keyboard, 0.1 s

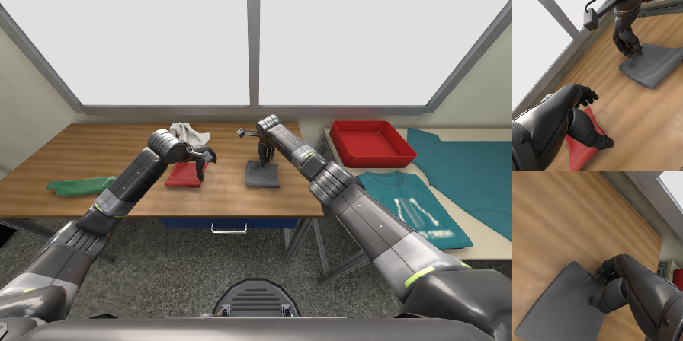R 32 571 545, 1 95 -30, 0 30 95, 31, tips 15 23 124, 21 70 125, 4 69 125, -12 68 122, -28 71 109. L -186 494 434, 0 100 -1, -30 0 -96, 84, tips 15 3 124, 21 -96 125, 4 -97 125, -12 -97 121, -28 -96 107. Base. Head 0 49. Camera 1445, 0 76 65, 100 0 0

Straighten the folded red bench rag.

R> r1 x1 L> x1
